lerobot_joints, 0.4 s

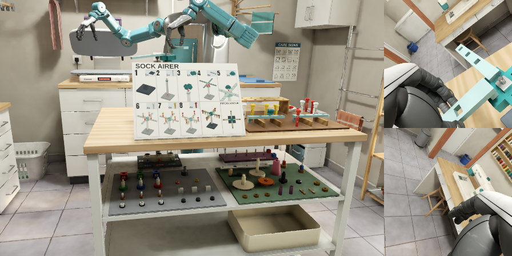R joints 13 71 32 98 74 -96 -2, 389 -551 1240, 0 0 -100, 100 0 0, 96, tips 15 -12 123, 21 106 124, 4 106 125. L joints 67 52 -40 115 69 -90 23, 471 231 1209, -1 3 -100, -89 45 2, 19, tips 15 -29 124, 24 -63 126, 7 -63 126. Torso joints 429. Base. Camera 1560 1115 1208, -78 -56 -27, -59 81 2
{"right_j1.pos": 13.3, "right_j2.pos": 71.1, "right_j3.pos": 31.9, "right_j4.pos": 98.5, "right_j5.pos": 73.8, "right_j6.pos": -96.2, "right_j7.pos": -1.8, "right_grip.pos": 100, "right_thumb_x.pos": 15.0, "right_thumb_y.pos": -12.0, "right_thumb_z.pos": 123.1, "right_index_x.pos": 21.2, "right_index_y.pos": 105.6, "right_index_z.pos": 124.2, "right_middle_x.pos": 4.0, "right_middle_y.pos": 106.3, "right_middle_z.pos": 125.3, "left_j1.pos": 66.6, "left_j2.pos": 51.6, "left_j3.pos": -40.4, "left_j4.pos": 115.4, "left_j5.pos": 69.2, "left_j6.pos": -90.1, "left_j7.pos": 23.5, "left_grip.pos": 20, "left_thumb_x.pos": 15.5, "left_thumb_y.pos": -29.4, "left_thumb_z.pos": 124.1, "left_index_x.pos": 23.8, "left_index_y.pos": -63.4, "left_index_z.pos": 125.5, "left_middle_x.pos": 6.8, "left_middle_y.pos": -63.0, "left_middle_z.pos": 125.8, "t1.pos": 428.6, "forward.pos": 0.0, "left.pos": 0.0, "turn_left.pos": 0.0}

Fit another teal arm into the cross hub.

{"right_j1.pos": 13.2, "right_j2.pos": 71.0, "right_j3.pos": 32.0, "right_j4.pos": 98.5, "right_j5.pos": 73.8, "right_j6.pos": -96.3, "right_j7.pos": -1.8, "right_grip.pos": 100, "right_thumb_x.pos": 15.0, "right_thumb_y.pos": -12.0, "right_thumb_z.pos": 123.1, "right_index_x.pos": 21.2, "right_index_y.pos": 105.6, "right_index_z.pos": 124.3, "right_middle_x.pos": 4.0, "right_middle_y.pos": 106.3, "right_middle_z.pos": 125.3, "left_j1.pos": 65.3, "left_j2.pos": 51.1, "left_j3.pos": -41.1, "left_j4.pos": 114.4, "left_j5.pos": 67.7, "left_j6.pos": -88.5, "left_j7.pos": 22.7, "left_grip.pos": 4, "left_thumb_x.pos": 16.1, "left_thumb_y.pos": -43.9, "left_thumb_z.pos": 119.6, "left_index_x.pos": 22.8, "left_index_y.pos": -56.2, "left_index_z.pos": 123.5, "left_middle_x.pos": 5.9, "left_middle_y.pos": -54.8, "left_middle_z.pos": 122.5, "t1.pos": 428.6, "forward.pos": 0.0, "left.pos": 0.0, "turn_left.pos": 0.0}
